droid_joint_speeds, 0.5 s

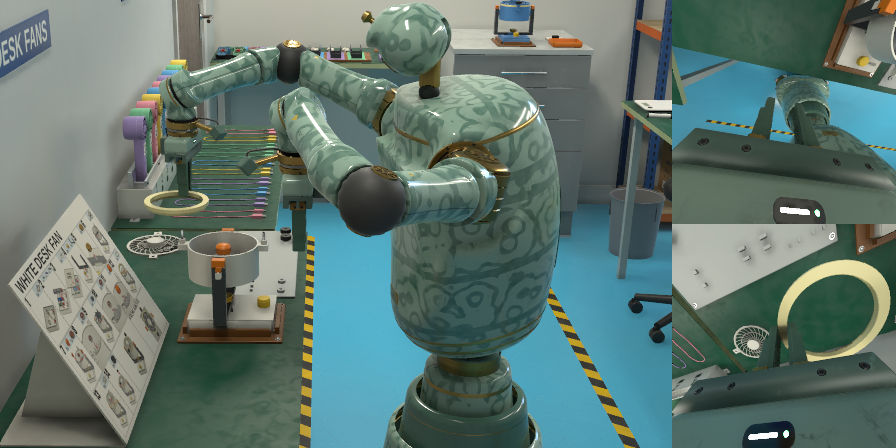R joints 127 51 -117 93 135 -99 87, 541 -318 180, 0 -1 -100, 32 95 -1, 12. L joints 116 50 -81 131 152 -122 115, 367 184 242, -1 -1 -100, -18 -98 1, 26. Torso joints 247. Base. Camera 577 1683 807, -17 -93 -33, -98 17 1

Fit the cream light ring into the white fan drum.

[0.07, -0.39, 0.13, 0.19, 0.15, 0.02, -0.10, 1.00, -0.01, 0.00, 0.00, 0.00, -0.01, 0.00, 0.00, 0.76, 0.002, 0.000, 0.000, 0.000]
